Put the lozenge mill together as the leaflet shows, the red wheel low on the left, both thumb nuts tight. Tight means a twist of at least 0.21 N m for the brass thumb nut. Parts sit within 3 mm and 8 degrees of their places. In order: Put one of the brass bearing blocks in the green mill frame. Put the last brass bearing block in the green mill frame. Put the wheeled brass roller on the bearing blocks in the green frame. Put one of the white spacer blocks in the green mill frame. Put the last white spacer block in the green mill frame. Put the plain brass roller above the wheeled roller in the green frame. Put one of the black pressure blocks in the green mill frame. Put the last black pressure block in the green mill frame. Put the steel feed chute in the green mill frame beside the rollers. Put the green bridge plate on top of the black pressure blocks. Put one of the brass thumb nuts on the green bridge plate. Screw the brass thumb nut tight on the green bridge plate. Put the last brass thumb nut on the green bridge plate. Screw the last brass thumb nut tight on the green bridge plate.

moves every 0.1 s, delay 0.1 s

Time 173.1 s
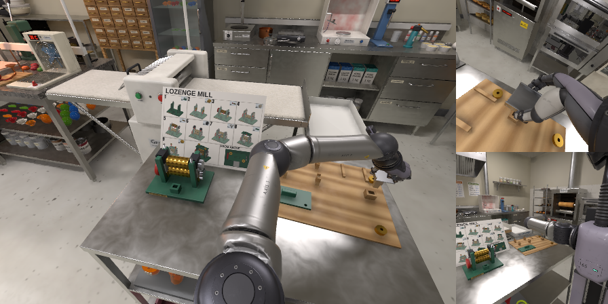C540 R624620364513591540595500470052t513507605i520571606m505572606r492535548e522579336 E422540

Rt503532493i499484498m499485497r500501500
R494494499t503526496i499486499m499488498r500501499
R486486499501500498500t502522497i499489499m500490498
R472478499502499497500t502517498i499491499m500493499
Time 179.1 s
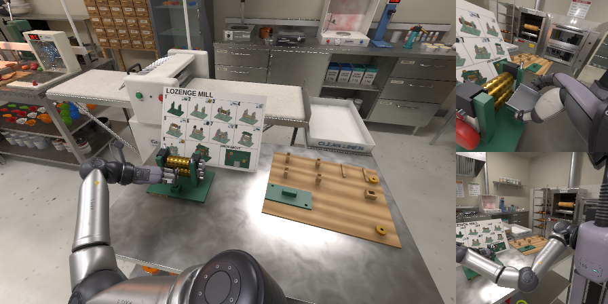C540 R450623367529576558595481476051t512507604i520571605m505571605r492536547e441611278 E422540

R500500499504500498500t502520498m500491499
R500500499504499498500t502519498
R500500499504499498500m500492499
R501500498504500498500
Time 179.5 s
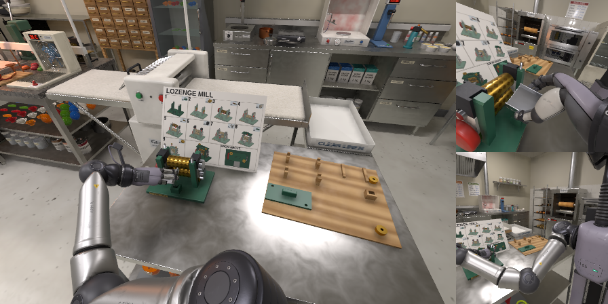C540 R450623367531574560595480476051t512507604i520571605m505571605r492536547e442612278 E422540

R501500498504500498500
R501501498503500498500t502517498i500491499m500493499
R500501499
R500502499i500492499
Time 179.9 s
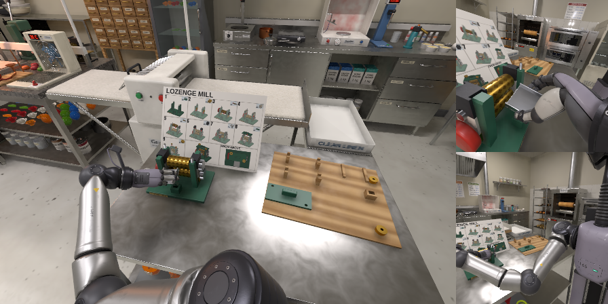C540 R450624367532570564595479475051t512507604i520571605m505571605r492536547e443614277 E422540

R501503499
R501503498t502516499i499492500
R500502498m500494499
R499500497t502515499
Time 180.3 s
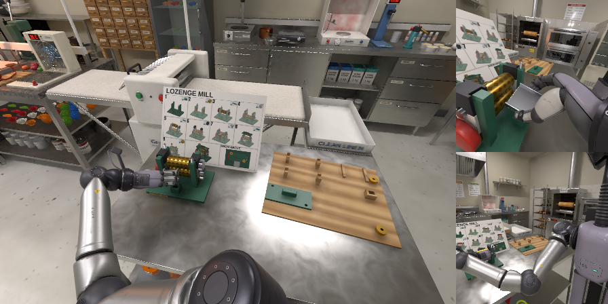C540 R450625367533570564594478475051t512507604i520571605m505571605r492536547e443615277 E422540

R498500497t502518498m500493499
R497499497t502520498i500490499m500491499
R497499497t502521497
R498499497499500501500t502520497
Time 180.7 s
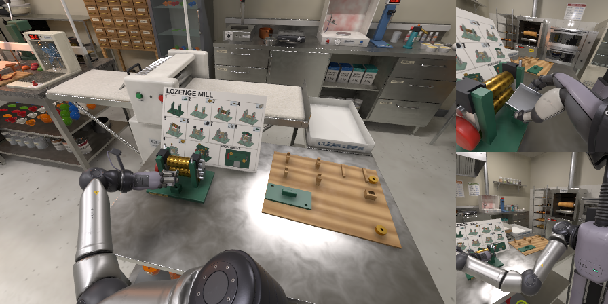C540 R449625367533570564594478475051t513507605i520571605m505571605r492536547e443615277 E422540

R500498498498500503500t502519498m500492499
R503498501495500507500e498496503
R507497504492500511500t502516499i499491500m500493499
R510498507489500515500t502515499i499492500
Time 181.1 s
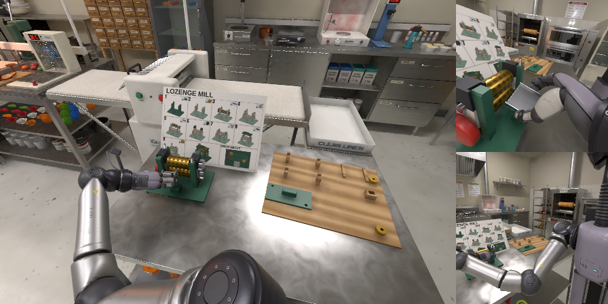C540 R449626366531572562595481476051t513508605i520571605m505571606r492536547e442614277 E422540

R512498508488500516500
R511499507490500514500t502518498i499490499m500492499
R508499504494500509500t502522497i499489499m500490498
Ri499488499
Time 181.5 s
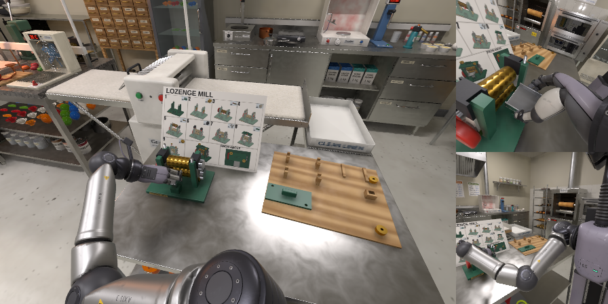C540 R452626369518584552597494477051t513507605i520571606m505571606r492536547e440609280 E422540

Ri499489499
Rt502521497m500491499
hold
Rt502519498i500490499m500492499
R501501499499500501500t502518498i500491499
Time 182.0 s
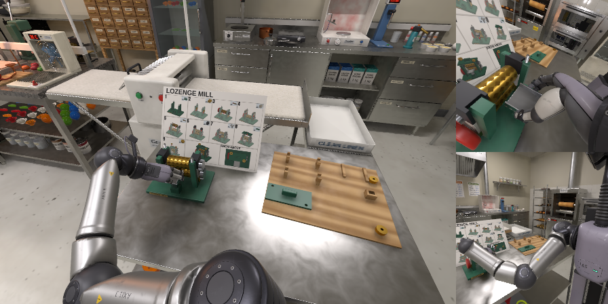C540 R453626369514585550597497477051t513508605i519571605m505571606r492536547e440608280 E422540

R501504499
R502507500498500502500t501517498
R502508500498500502500t501514499i499493500m500494499
R502506500t500505500i500497500m500498500
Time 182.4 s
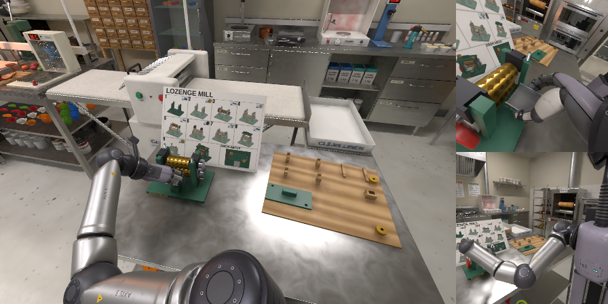C540 R453628369513586549597498477051t513507605i520571605m505571606r492536547e440608281 E422540

Rt500499500i500501500m500501500
Rt500498500i500502500m500502500
Rt500497500i500503500m500503500
Rt500496500i500504500m500504500
Rt500495500i500505500m500506500r500499503
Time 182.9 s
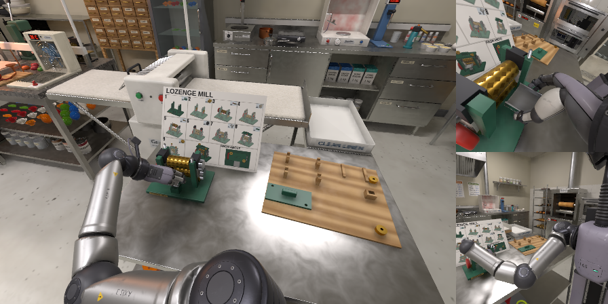C540 R453629370512587548597499477056t513505605i520573605m505573606r492536547e440608281 E422540

Ri500504500m500504500r500498505
Rr500498506
Rr500499505
hold
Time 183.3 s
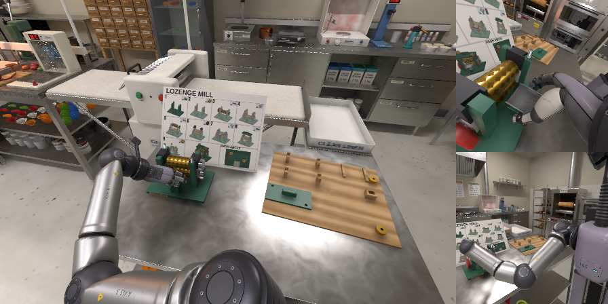C540 R453629370512587548597499477066t513500605i520578605m505578606r492534552e440608281 E422540

Rr500500502
hold
Rr500500501
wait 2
R499489495e499499498
R499478491499499501500t500504500i500496500m500496500e497495496
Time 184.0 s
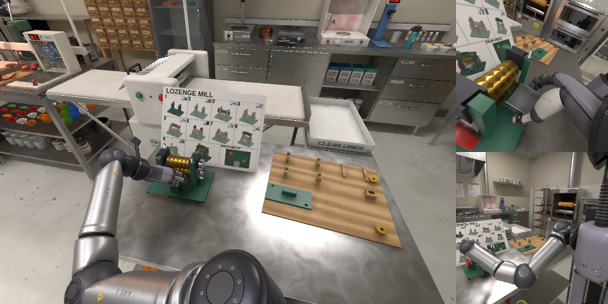C540 R453629370512587548597499477066t513500605i520578605m505578606r492534555e440608281 E422540

R504471488495495502500t500511500i500488500m500489500
R511472488491491504500t500511500i500488500m500489500
R519478490488487505500t500511500i500490500m500490500
R527484493486484506500t500503500
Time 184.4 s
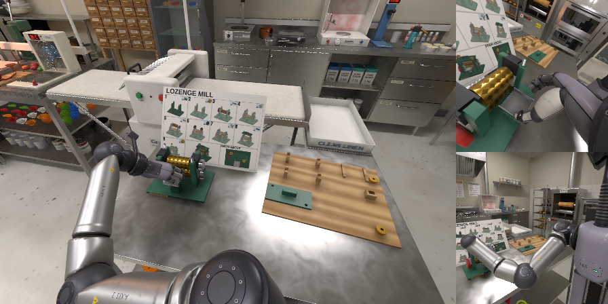C540 R454622367508589544598500482048t513508605i520568605m505570606r492534555e438605279 E422540

R534488494486482506500t500503500e496489501
R540491494487482507500t500499500e497489505
R547493494487482508500t500508499i500496499m500495498r500500499e498488511
R553494494488482509500t500502500i500500499m500500499r500500501e499486518
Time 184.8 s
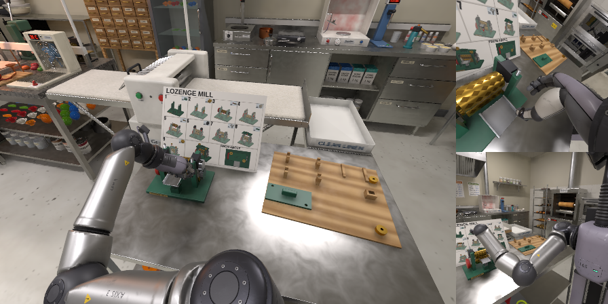C540 R463618364494595530600506501039t513513605i520564605m505564606r492534555e437601279 E422540

R560495494489481510500i500501500m500501500r500500501e500482526
R565496493490481510500e503479534
R568497492492481510500e507478541
R570499492494482509500r500500499e514478549
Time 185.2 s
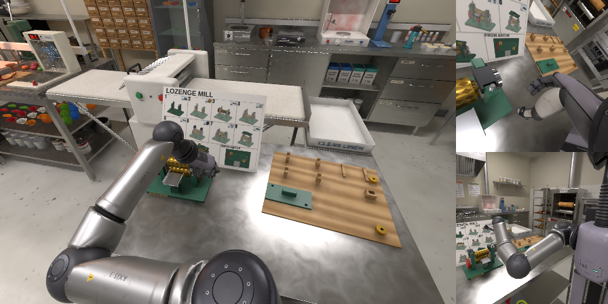C540 R482616362479597514596518520036t513515605i520564605m505564605r492534556e437595287 E422540

R570500492496483509500e521478555
R571501493498483509500e529476560
R570502493500483508500e537476561
R570502492503483507500e546477560
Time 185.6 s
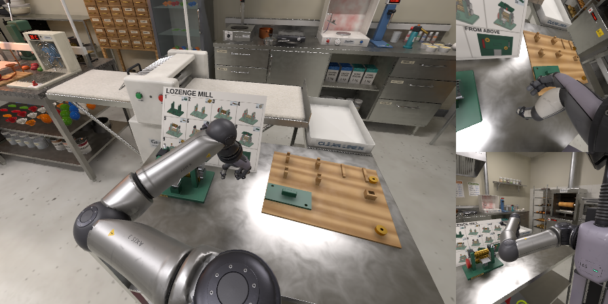C540 R505616359466594502588531537036t513515605i520564605m505564605r492534555e443587304 E422540

R570503492505484507500e554480558
R570504492507484506500e562480555
R570505492509483505500e568483549
R569506492511482505500e576489543
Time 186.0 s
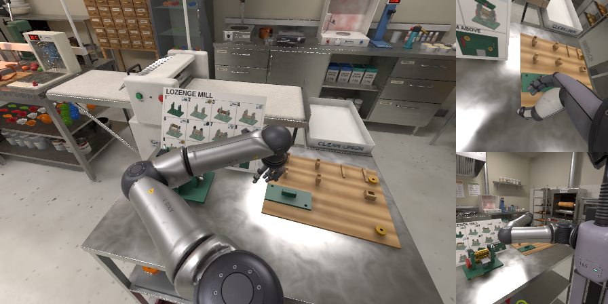C540 R528618357458591499576536554036t513515605i520564605m505564605r492534555e459580324 E422540

R566506492513481504500
R563507492515481503500
R557507492516482502500
R552508493516482501500
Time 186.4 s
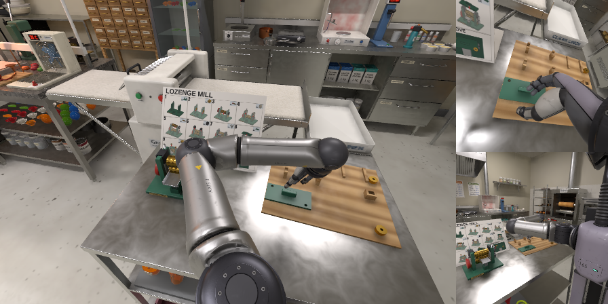C540 R550620355452588501560532574036t513515605i520564605m505564605r492534555e485577336 E422540

R544508494516482500500
R538509495516482499500
R531511495517484497500
R526513495517487497500
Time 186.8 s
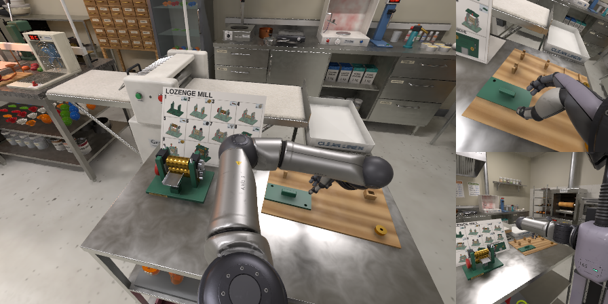C540 R566623354451587506542517589036t513515605i520564605m505564605r492534555e507577339 E422540

R517519496513491497500
R509522498508495498500
R503517499
hold
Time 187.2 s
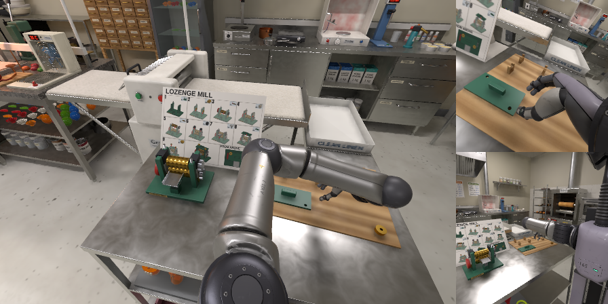C540 R573629353452586514531502595036t513515605i520564605m505564605r492534555e518579337 E422540

hold
R499500499t500504500i500496500m500496500
Rt500509499m500496499
Rt500503500m500497500
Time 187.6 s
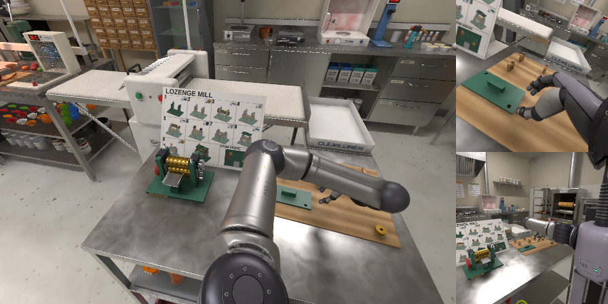C540 R573631353452587515530501595035t513516605i520563605m505563605r492534555e519579337 E422540

Rt500510498i499495499m500495499
Rt500498500i500500501m500500501
Ri500501500
hold
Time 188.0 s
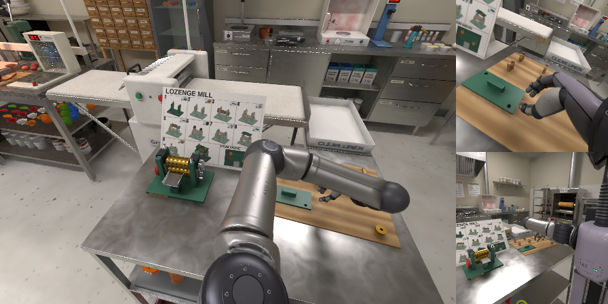C540 R573631353452587515530501595022t513524604i519558605m505558605r492534555e519579337 E422540

Rm500501500
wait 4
R498500500
hold
hold
R498499499
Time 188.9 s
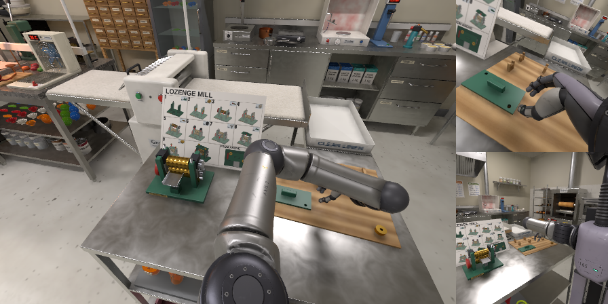C540 R573631353452587515530501595029t513519604i520560605m505560605r492534555e519579337 E422540

hold
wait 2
R491502504
R482504510501500500500
R472508517
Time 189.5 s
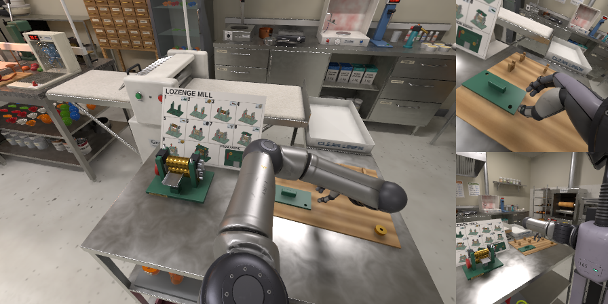C540 R572632354452587515530501595029t513519604i520560605m505560605r492534555e518579337 E422540

R466509521
R464512521
R465513520
R471516516
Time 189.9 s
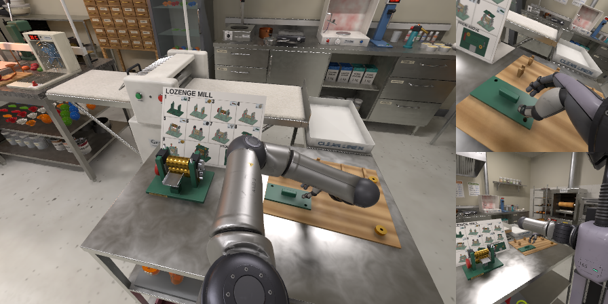C540 R561635360452586515530500595029t513519604i520560605m505560605r492534555e509577338 E422540

R477517511
R483517507
R488515504
R493510502
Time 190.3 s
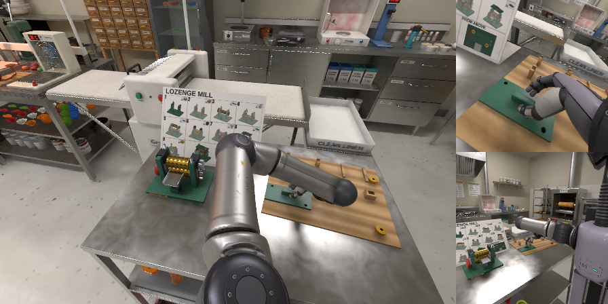C540 R554641364452586515530500595029t513519604i520560605m505560605r492534555e503576339 E422540

hold
hold
Rt500504500i500497500m500495500
Rt500505500i500496500
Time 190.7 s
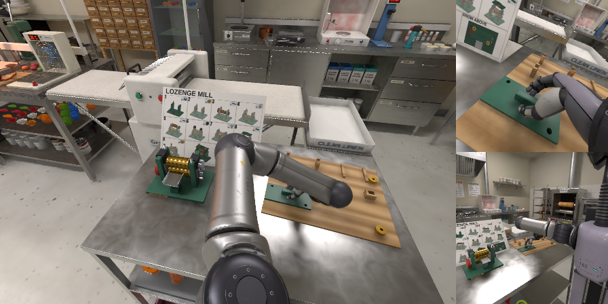C540 R553643365452586515530500595029t513519604i520560605m505560605r492534555e502576339 E422540

R499499499i500496500m500494500
Rt500504500i500496500m500494500
Rt500503500i500496500m500494500
Rt500503500i500496500m500494499
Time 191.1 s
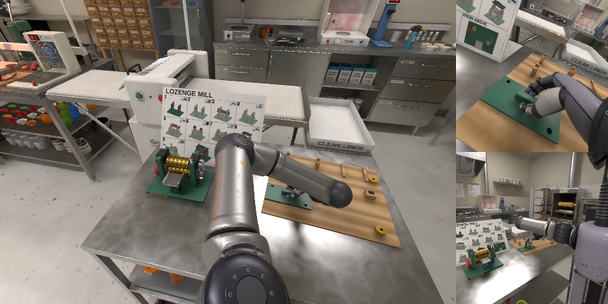C540 R553643365452586515530500595017t513524604i520555605m505553606r492534555e502576339 E422540

Rt500504500i500496500m500499499
Ri500496500
R499498499t500499500i500496500
R499489499t500507498i499497499m499496499
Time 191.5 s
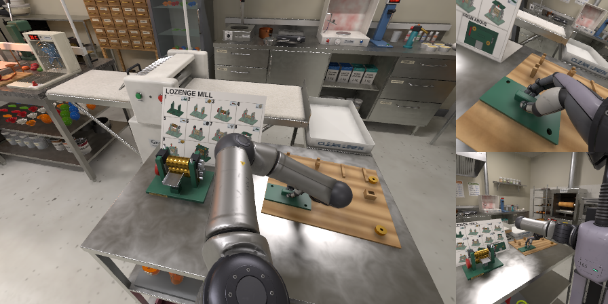C540 R553643365452586515530500595012t513527605i520551606m506552605r492534555e502576339 E422540

R499479499t502522491i498490496m499488495r500500498
R499470499t505535481i497484492m499483491
R499467499t506537478i497482491m499482490r500500497
R499474499i497481491
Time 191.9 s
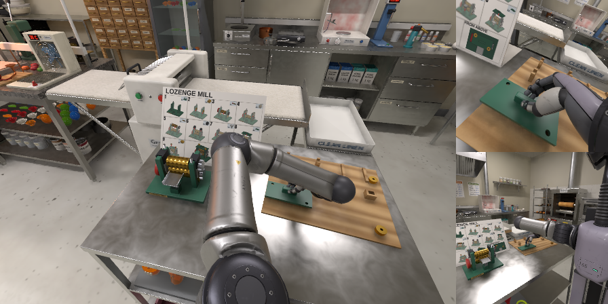C540 R553637365452586515530500595008t513529604i519550605m503549605r492534553e500575338 E422540

R500484499m500482490r500500498
R500493499t505534480i495485493m499479488r500500498
Ri496492496m498473483r500500498
hold
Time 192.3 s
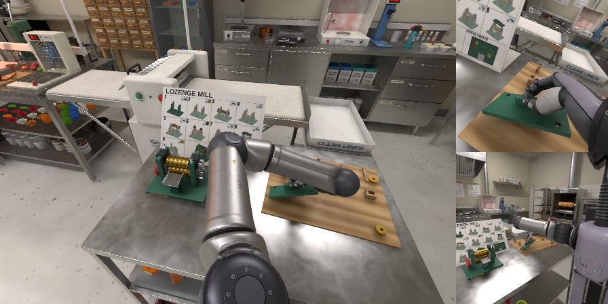C540 R553632365452586515530500595000t514535602i520541602m506553607r492534551e498575338 E422540

Rm498471482r500501498
R500499498503500500500
R501501497508500502500
R502503497513500505500t506531481i498492497m499471481r500501498
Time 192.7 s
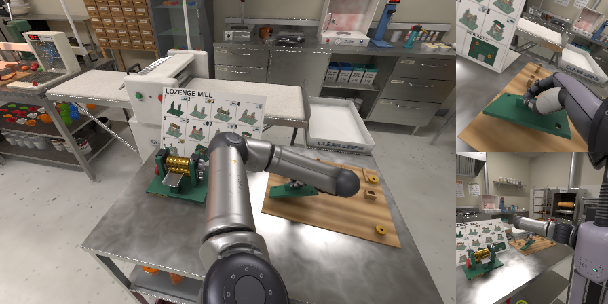C540 R553632365452586517530498595000t512534602i518541602m505553607r492535549e499575338 E422540

R503505496516500506500
R503508496517500507500
R503510496518501507500
R503512496518501507500
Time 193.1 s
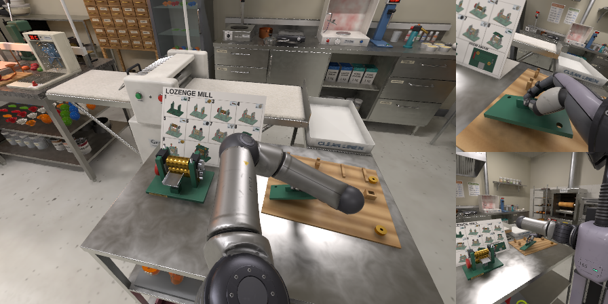C540 R554634364446578531531484594000t510534603i517540602m504552607r492536547e505576339 E422540

R503514497517501507500
R502514497516500507500i500494497m499471480r500501500
R502513497514500506500
R501511497510500504500
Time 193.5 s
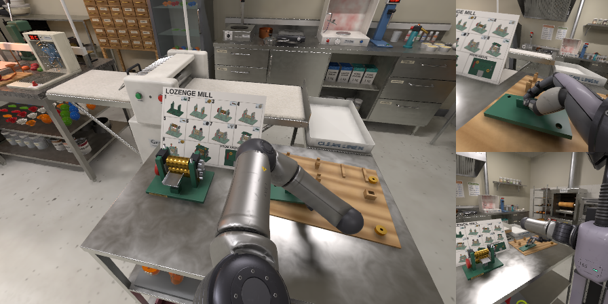C540 R555639364440565546533468589000t511533603i517540602m504552607r492536547e514579338 E422540

R500507498506501502500
R500504499i500495497m499471479
R499502499
R499502499500500500500t503518492i499498499m500484491
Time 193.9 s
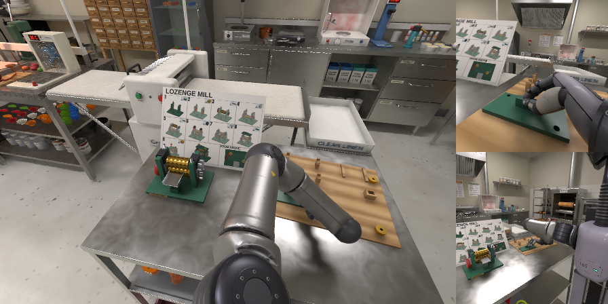C540 R555641364438560551535463586000t513533603i519540602m504552607r492537547e519581336 E422540

Rt498500500i499500500m500500501
Rt498499500i499501500m500502500
Rt499497500i500502500m499502500
Rt499497499i500503500m499503499
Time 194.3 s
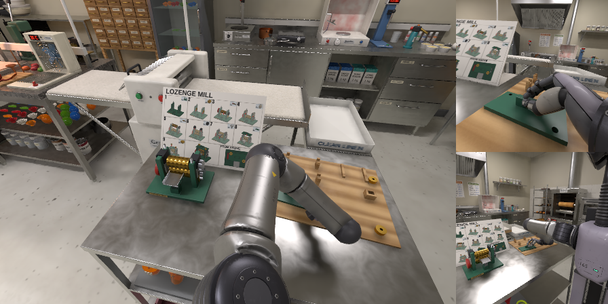C540 R555641364438560551535463586004t512532603i518542602m505554607r492537547e520582337 E422540

Rt500491500i501510502m500506499r500499502
Rt500487501i501519502m500509498r500499504
Ri501521502m501505499r500499504
Rt501494501i500510501r500499505
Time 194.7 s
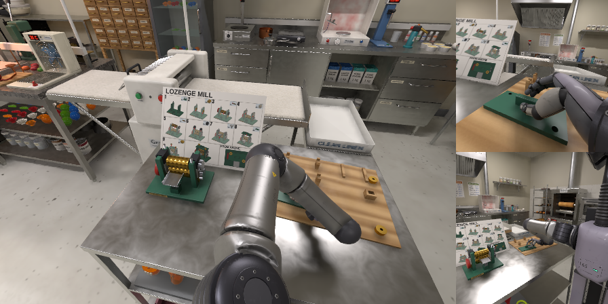C540 R555642364438560551535463586025t512521604i520556604m504562606r492536550e520582336 E422540

Rt501497501r500499504
Rr500499504
Ri500499500
hold
hold
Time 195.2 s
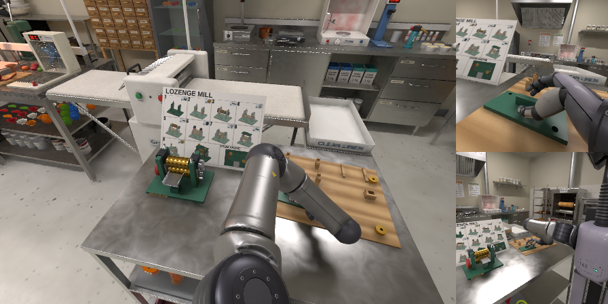C540 R555642364438560551535463586033t513517605i519562605m505562606r492534555e520582336 E422540

R499499500497501497500t500501500m500499500
R499498501493502494500
R498498501488503490500
R497498501485503488500
R497498501484504487500
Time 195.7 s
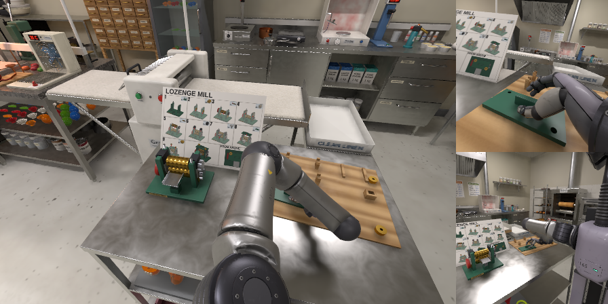C540 R555642364442566548535467588032t513517605i519562605m505561606r492534555e516580337 E422540

R498498502483504486500
R497498502484504486500
R497499502484503487500
R498500502486503488500
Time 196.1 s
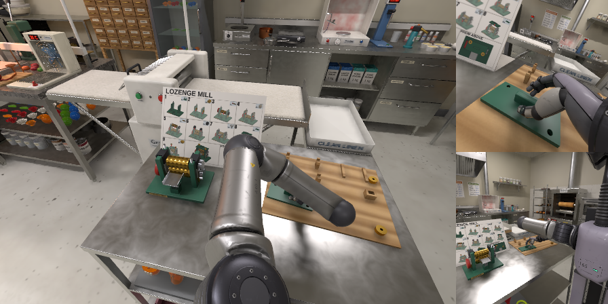C540 R555642364456582536534479591032t513518605i519562605m505561606r492534555e506576339 E422540

R498500502487503489500
R498500502488503490500
R498501502488503491500
R498501502489503491500
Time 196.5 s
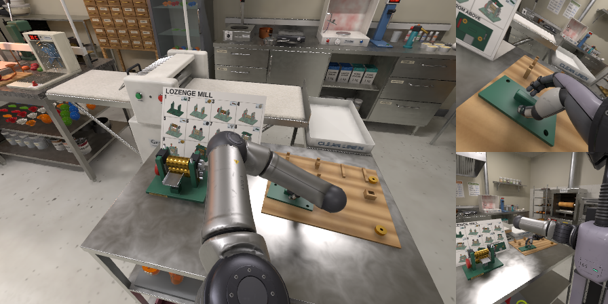C540 R555643365468592523536489593032t513518605i519562605m505561606r492534555e497574338 E422540

R498501501489502491500
R498501501491502492500
R499502501493501494500
R499501500496501496500
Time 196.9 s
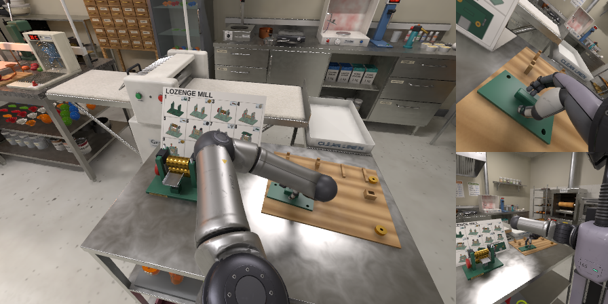C540 R555643365478597512538497593032t513518605i519562605m505561606r492534555e491574338 E422540

hold
R499500499i500499500
hold
hold
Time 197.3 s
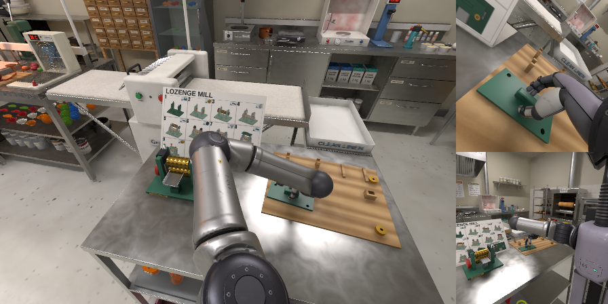C540 R555644365481598509538499592031t513518605i519561605m505561605r492534555e489574337 E422540

Rt500506500i500496500m500495500
hold
Rt500506500i500496500m500495500
Rt500505500i500496500m500495500
Rt500504500i500496500m500495500
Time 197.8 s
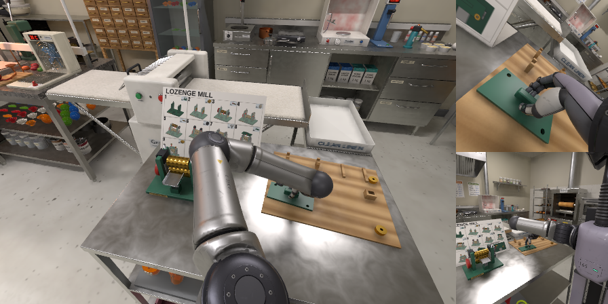C540 R555644365481598509538499592022t513523605i519557605m505557605r492534555e489574337 E422540

Rt500505500i500496500m500495500
Rt500505500i500496500m500495500
Rt500501500i500496500m500495500
R499496500i500496500m500500499
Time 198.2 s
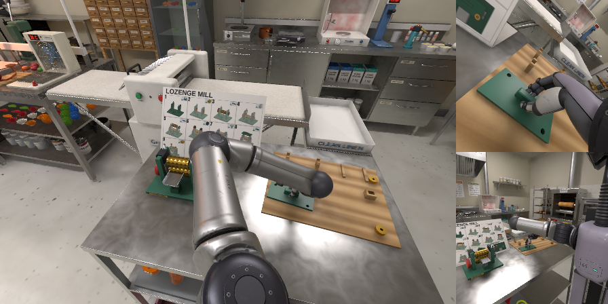C540 R555644365481598509538499592012t513527605i519553605m505552605r492534555e489574337 E422540

R499490500t500504499i501500500m500499499
R499483499t502519493i499494497m499492496r500500499
R499477499t504533484i498487494m499485493r500500497
R499480499t506540476i497481491m499480489
